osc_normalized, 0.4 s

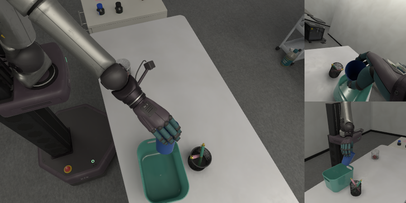R 449 -379 963, 31 -26 -91, 39 -84 38, 61, tips 15 8 124, 21 83 125, 5 86 125, -13 82 122, -28 81 110. Camera 312 -598 1574, 17 47 -87, 95 -32 2

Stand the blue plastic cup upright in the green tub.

[-0.043, -0.265, -0.003, 0.383, -0.226, -0.134, 0.03, 0.000, 0.000, 0.000, 0.000, 0.000, 0.000, 0.000, 0.000, 0.000, 0.000, 0.000, 0.000, 0.000, 0.000, 0.000]
